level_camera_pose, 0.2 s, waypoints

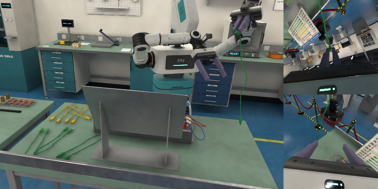R 390 367 1123, 36 64 -68, -88 0 -47, 109. L 409 122 999, -51 41 -76, 75 -23 -62, 12. Base. Camera 725, 1 39 92, 100 -3 0
R597592531536564432412500453109 L602530500449541424575477438012 B500500500

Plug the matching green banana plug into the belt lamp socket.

R605586523530564430408500461109 L602530500449541424575477438000
